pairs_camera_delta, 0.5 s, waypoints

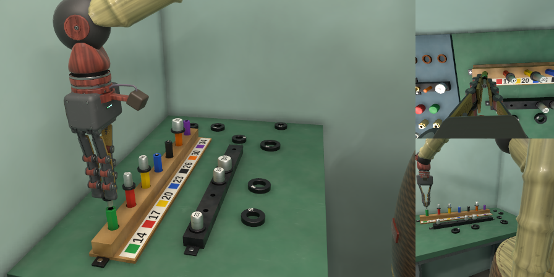R -180 84 676, 3 92 40, 25 -39 89, 11. Camera 1268, -3 -92 -40

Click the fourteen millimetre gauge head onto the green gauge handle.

position x=+1 y=+28 z=+13 grip=-11
